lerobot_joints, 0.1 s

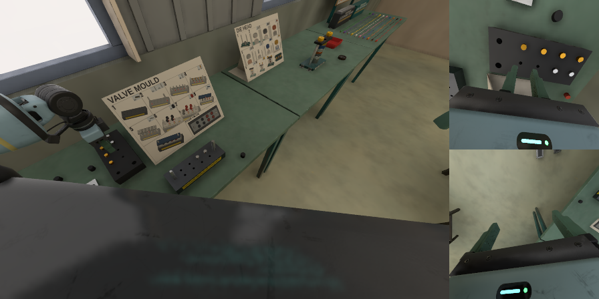R joints 140 75 -92 114 -67 114 -135, 344 -392 402, 0 0 -100, 0 100 0, 110. L joints 74 78 -68 102 82 -83 -17, 409 482 111, -1 0 -100, 65 76 0, 28. Torso joints 484. Base. Head 6 55. Camera 128 8 575, 56 6 -82, 11 -99 0
{"right_j1.pos": 140.1, "right_j2.pos": 74.6, "right_j3.pos": -91.6, "right_j4.pos": 114.3, "right_j5.pos": -67.3, "right_j6.pos": 114.5, "right_j7.pos": -135.4, "right_grip.pos": 100, "left_j1.pos": 73.9, "left_j2.pos": 78.0, "left_j3.pos": -68.2, "left_j4.pos": 101.6, "left_j5.pos": 82.0, "left_j6.pos": -82.9, "left_j7.pos": -17.5, "left_grip.pos": 25, "t1.pos": 483.8, "forward.pos": 0.0, "left.pos": 0.0, "turn_left.pos": 0.0, "pan.pos": 6.4, "tilt.pos": 55.5}

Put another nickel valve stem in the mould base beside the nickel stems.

{"right_j1.pos": 140.0, "right_j2.pos": 74.6, "right_j3.pos": -91.6, "right_j4.pos": 114.3, "right_j5.pos": -67.3, "right_j6.pos": 114.5, "right_j7.pos": -135.4, "right_grip.pos": 100, "left_j1.pos": 76.3, "left_j2.pos": 73.0, "left_j3.pos": -68.4, "left_j4.pos": 87.7, "left_j5.pos": 81.8, "left_j6.pos": -83.7, "left_j7.pos": -26.7, "left_grip.pos": 25, "t1.pos": 483.9, "forward.pos": 0.0, "left.pos": 0.0, "turn_left.pos": 0.0, "pan.pos": 6.4, "tilt.pos": 55.5}
